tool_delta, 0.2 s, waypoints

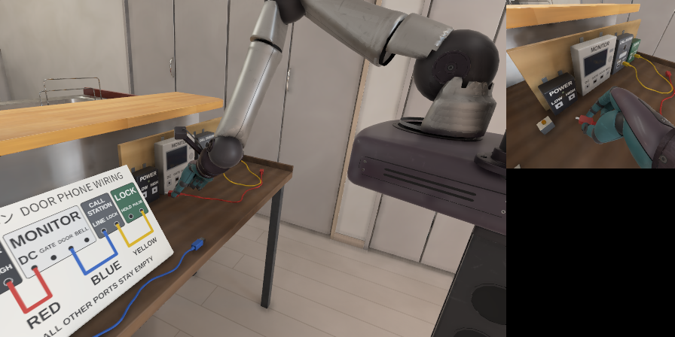R -184 359 725, -58 81 -3, -4 1 100, 3, tips 16 35 124, 16 60 125, 7 46 63, -10 43 56, -22 42 51. Camera 1127, 3 36 93, 100 -7 0

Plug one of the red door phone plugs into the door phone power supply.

R502512505486500519497t501505499i501494499m500500500r500500500l500500501
